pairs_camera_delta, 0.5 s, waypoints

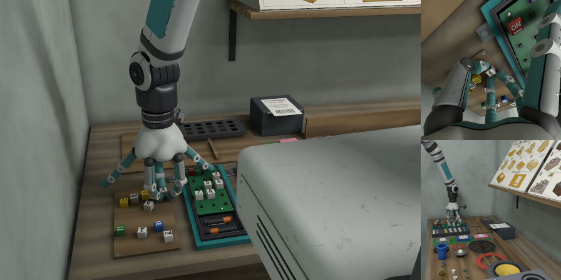R -96 100 780, 0 89 46, 28 44 -85, 23, tips 0 -19 147, 109 -35 132, 12 16 147, -11 16 146, -111 -36 131. Base. Camera 1289, 0 -89 -46

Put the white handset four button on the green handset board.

position x=+0 y=+0 z=+0 grip=-22 thumb thumb_x=+0 thumb_y=+6 thumb_z=+0 index index_x=+4 index_y=-1 index_z=-4 middle middle_x=-4 middle_y=-5 middle_z=+0 ring ring_x=+3 ring_y=-4 ring_z=+0 little little_x=-1 little_y=+0 little_z=-1 | base forward=+0 left=+0 turn_left=+0.0
